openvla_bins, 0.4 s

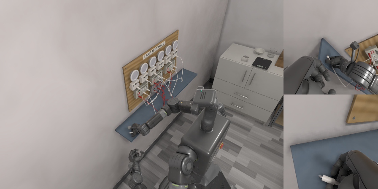R -80 313 1546, -37 71 60, -9 -67 74, 9, tips 18 30 106, 18 64 107, 6 44 74, -10 40 66, -22 39 60. L -9 373 1280, 58 -53 62, 76 9 -64, 9, tips 17 -30 106, 17 -64 108, 6 -43 74, -10 -40 66, -21 -38 59. Base. Camera 2149, -5 -73 -68

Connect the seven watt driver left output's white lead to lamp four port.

128 129 128 128 128 128 6 128 132 128 129 124 129 128 128 128 128 128 128 128 128 128 128 128 128 128 128 128 23 128 128 128 128 128 128 128 128 128 128 128 128 128 128 128 128 128 128
